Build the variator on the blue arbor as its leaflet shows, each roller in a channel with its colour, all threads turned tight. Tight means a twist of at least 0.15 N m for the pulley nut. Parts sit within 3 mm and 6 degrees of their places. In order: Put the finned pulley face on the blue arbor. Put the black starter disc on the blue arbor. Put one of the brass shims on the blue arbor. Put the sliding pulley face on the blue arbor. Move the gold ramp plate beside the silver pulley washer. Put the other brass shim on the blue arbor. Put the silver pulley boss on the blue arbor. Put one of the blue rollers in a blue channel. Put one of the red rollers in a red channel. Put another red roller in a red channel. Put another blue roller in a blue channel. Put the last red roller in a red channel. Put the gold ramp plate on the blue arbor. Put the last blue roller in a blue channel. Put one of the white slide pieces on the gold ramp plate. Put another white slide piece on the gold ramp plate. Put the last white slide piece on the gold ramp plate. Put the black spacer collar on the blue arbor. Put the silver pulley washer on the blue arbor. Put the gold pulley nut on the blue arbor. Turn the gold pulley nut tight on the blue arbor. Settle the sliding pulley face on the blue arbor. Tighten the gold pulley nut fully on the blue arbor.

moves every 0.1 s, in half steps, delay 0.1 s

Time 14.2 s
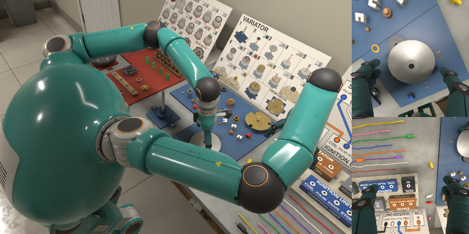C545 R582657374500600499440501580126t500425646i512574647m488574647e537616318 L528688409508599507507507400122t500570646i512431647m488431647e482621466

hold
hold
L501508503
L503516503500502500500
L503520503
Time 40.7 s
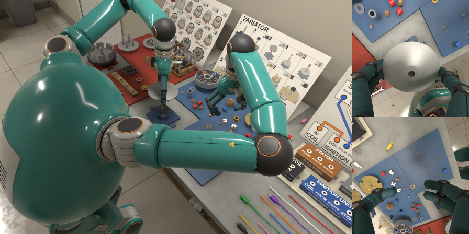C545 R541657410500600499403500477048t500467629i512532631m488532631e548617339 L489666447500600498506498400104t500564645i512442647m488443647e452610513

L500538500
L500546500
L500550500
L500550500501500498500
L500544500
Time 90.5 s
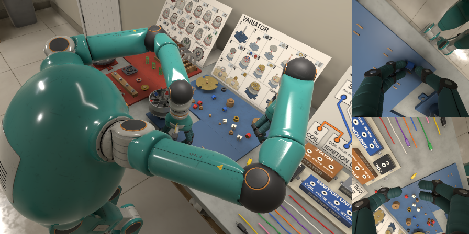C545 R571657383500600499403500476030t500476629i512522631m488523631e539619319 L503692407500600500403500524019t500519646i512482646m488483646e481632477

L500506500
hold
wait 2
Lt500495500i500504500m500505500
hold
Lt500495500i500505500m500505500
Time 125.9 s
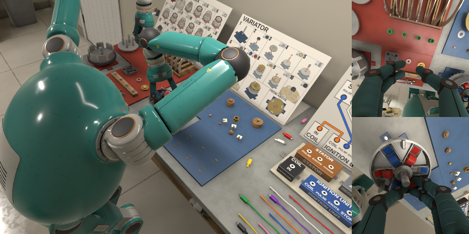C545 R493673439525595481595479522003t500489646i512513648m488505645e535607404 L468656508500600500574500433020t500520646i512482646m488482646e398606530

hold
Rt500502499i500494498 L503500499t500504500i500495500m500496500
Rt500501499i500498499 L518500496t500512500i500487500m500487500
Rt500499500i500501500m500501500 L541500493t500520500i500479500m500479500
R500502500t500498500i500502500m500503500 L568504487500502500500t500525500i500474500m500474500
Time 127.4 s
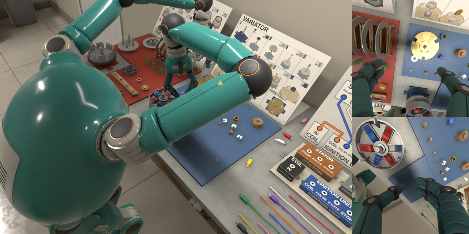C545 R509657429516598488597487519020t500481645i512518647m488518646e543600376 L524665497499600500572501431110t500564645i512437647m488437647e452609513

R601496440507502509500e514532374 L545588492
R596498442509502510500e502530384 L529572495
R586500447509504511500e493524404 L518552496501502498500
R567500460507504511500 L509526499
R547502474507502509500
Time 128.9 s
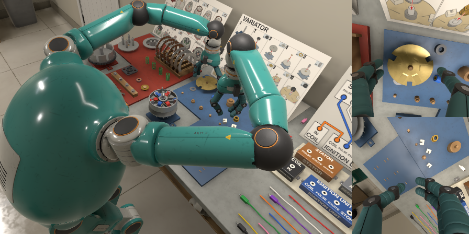C545 R541657410500600499599500514020t500481645i512518647m488518647e545611337 L536689495500600500571500430110t500564645i512437647m488437647e463622508

L501510498
L500504500
L500502500
hold
hold
Lt500492500i500504500m500504500
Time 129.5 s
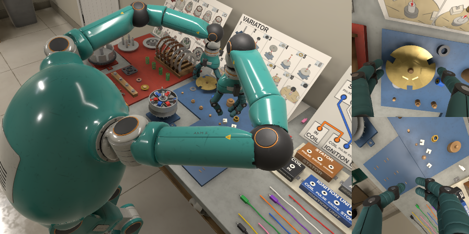C545 R541657410500600499599500514020t500481645i512518647m488518647e545611337 L536691495500600500571500430110t500564645i512437647m488437647e463624508

L498500499
Li500504500m500504500
Lt500502500i500504500m500504500
L500500500t500504501i500504500m500504500
Lt500504500i500504500m500504500
Li500504500m500504500
Li500505500m500504500
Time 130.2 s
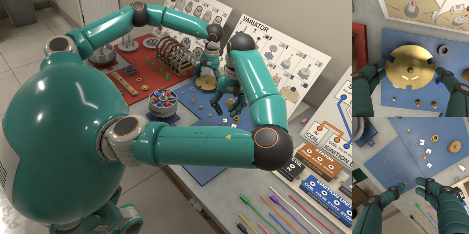C545 R541657410500600499599500514020t500481645i512518647m488518647e545611337 L536691495500600500571500430100t500561646i512444647m488444647e463624508

Lm500505500
Li500505500m500505500
Li500499500m500505500
Lt500494500i500502500m500502500
Lt500491501i500504500m500504500
Lt500489501i500507500m500506500
L500498500t500491501
L500496500t500490501i500508501m500509501
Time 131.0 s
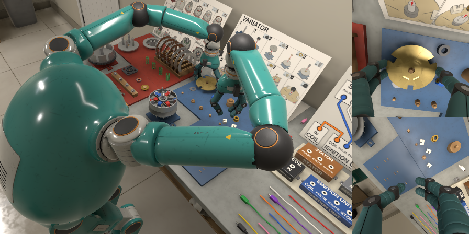C545 R541657410500600499599500514020t500481645i512518647m488518647e545611337 L536691495500600500571500430094t500559645i512448646m488448646e463624508

L500486500
L500470500
L493448502
L481424506
L464408511
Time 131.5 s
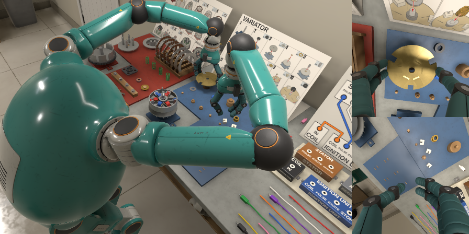C545 R541657410500600499599500514020t500481645i512518647m488518647e545611337 L535683495500600500571500430094t500559645i512448647m488448647e462621508

L451402515499500502500
L432412519
L414430521e425452540
L400452527e410464547
L393472529e401478548
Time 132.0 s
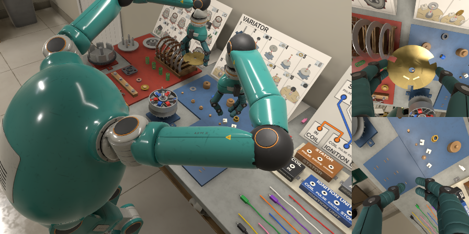C545 R541657410500600499599500514020t500481645i512518647m488518647e545611337 L517661500500600501571500430094t500559645i512448647m488448647e448607516

L390484530e395490546
L388490531e393494539
L386490530e390494530
L386492530
L391490528
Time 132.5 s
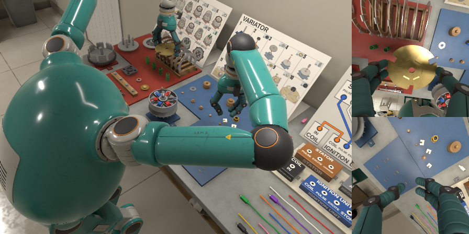C545 R541657410500600499599500514020t500481645i512518647m488518647e545611337 L487657508500600500571500430094t500559645i512448647m488448647e419604527

L400490527
L416494524
L437496516
L463498508
L486500504
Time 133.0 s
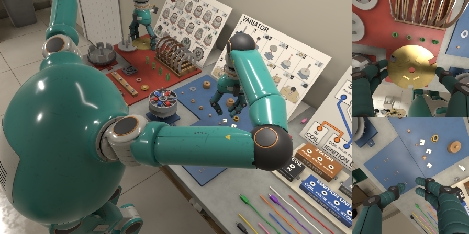C545 R541657410500600499599500514020t500481645i512518647m488518647e545611337 L464656513500600500571500430094t500559645i512448647m488448647e394607530

L497500501
hold
hold
R500502519500528500500
R500506542500556500500
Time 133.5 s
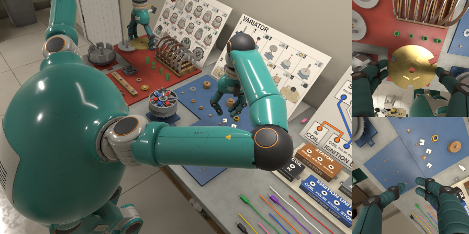C545 R541657410500600499599500511020t500481645i512518647m488518647e545611337 L464656514499600500571501430094t500559645i512448647m488448647e392607530

R501514570500566500500
R500522593500568500500e514492587
R500526610500568500500
R500528616500568500500
R500534616501570498500
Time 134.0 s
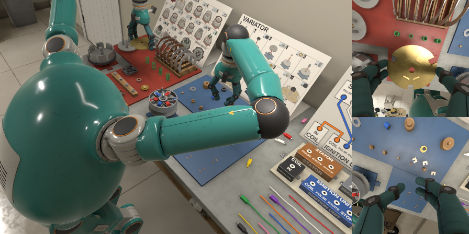C545 R541662434500600499587500452020t500481645i512518647m488518647e549610357 L464656514499600500571501430094t500559645i512448647m488448647e392607530

R501542614501570498500
R501556608503568499500
R500570599503568499500
R500576585503570499500e481530585
R501576572503570499500e480528569
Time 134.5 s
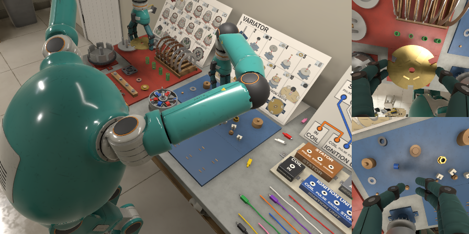C545 R541677462500600499541499409020t500481645i512518647m488518647e547615387 L464656514499600500571501430094t500559645i512448647m488448647e392607530

R500562555503568499500
R500544536500564500500
R502522520502540501500
hold
R501500498501502498500
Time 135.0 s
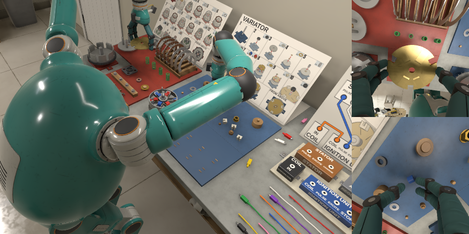C545 R542689473500600499492499400020t500481645i512518647m488518647e543621400 L464656514499600500571501430094t500559645i512448647m488448647e392607530

hold
R500498500500500500500
hold
R500502500
R500510500
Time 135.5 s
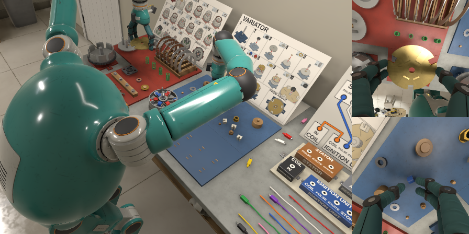C545 R542689473500600499491499400020t500481645i512518647m488518647e543621400 L464656514499600500571501430094t500559645i512448647m488448647e392607530

R498518499
R500520500
R500520500
R500516500
R500512500
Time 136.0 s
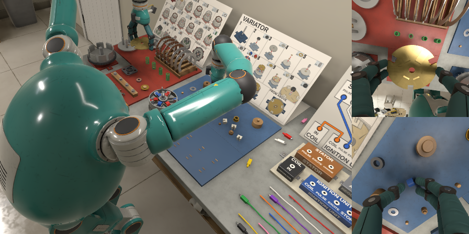C545 R542693473500600499492499400020t500481645i512518647m488518647e543623400 L464656514499600500571501430094t500559645i512448647m488448647e392607530

hold
hold
hold
Rt500505500i500494500m500495500
R498500499
Rt500505500i500494500m500495500
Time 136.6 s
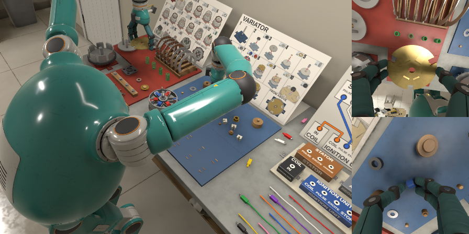C545 R542694473500600499492499400016t500483645i512516647m488516647e543624400 L464656514499600500571501430094t500559645i512448647m488448647e392607530

Rt500505500i500494500m500495500
Rt500505500i500494500m500495500
Rt500499500i500499499m500495500
Rm500495500
Rt500499499m500495500
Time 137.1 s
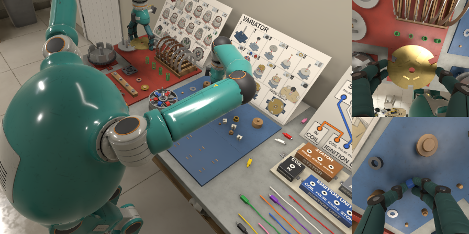C545 R541694473500600499492499400008t500486646i512512648m488509647e543624400 L464656514499600500571501430094t500559645i512448647m488448647e392607530

Rt500506498i500495499m500499499
Rt500508498i500494499m500498499
R500498500m500499499
R500496500i500493497
R500490500500498500500i500492497m500500499
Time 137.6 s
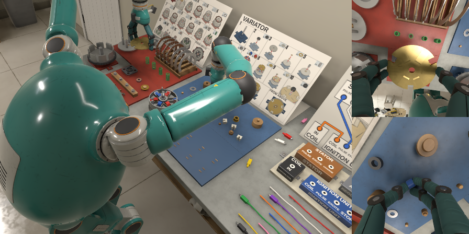C545 R541694473500600499492499400004t500488645i512513648m488505646e543624400 L464656514499600500571501430094t500559645i512448647m488448647e392607530

R500480500500496500500
R494466498496476499500i500493498
R486450491492444497500
R474440485488422498500
R461436478486416497500i500492497
